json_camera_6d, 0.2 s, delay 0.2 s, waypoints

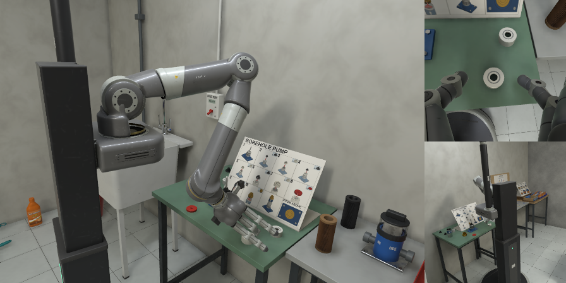R 118 298 1003, 53 61 59, 60 23 -77, 85, tips 0 -59 176, 30 121 161, 0 49 178, -30 121 160. Base. Camera 659, 4 -95 -30
{"arm": {"position": [0.118, 0.298, 1.003], "rotation": [0.603, -0.760, 0.244, 0.600, 0.230, -0.766], "gripper": 0.085, "thumb": [0.000, -0.059, 0.176], "index": [0.030, 0.121, 0.161], "middle": [0.000, 0.049, 0.178], "ring": [-0.030, 0.121, 0.160]}, "base": [0.000, 0.000, 0.000]}

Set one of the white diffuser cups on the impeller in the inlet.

{"arm": {"position": [0.117, 0.298, 1.002], "rotation": [0.602, -0.759, 0.248, 0.601, 0.226, -0.767], "gripper": 0.074, "thumb": [0.000, -0.050, 0.176], "index": [0.030, 0.125, 0.157], "middle": [0.000, 0.047, 0.178], "ring": [-0.030, 0.125, 0.157]}, "base": [0.000, 0.000, 0.000]}
